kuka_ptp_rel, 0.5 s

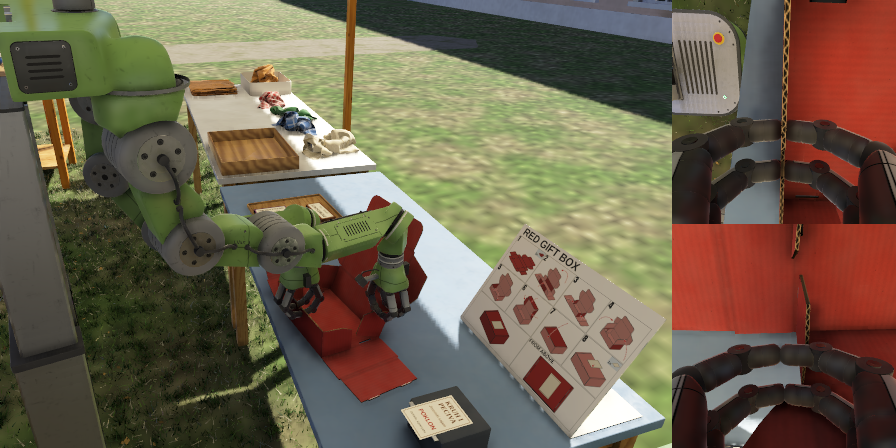R joints -5 14 45 30 34 -107 -51, 592 -149 80, 2 0 -100, -1 100 0, 0, tips 18 -9 130, 18 4 129, -18 7 130, -18 -6 130. L joints -31 -3 28 76 44 -126 -104, 423 -11 54, 0 0 -100, 100 1 0, 0, tips 19 6 129, 18 -8 130, -18 -8 130, -18 6 130. Torso joints 783. Base. Camera -62 -989 848, 46 77 -45, 87 -50 3

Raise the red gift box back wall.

R: PTP_REL {A1 -0.66, A2 -16.52, A3 10.58, A4 8.41, A5 1.83, A6 -3.82, A7 2.60}
L: PTP_REL {A1 0.07, A2 0.18, A3 -0.09, A4 -0.18, A5 -0.02, A6 0.08, A7 -0.12}
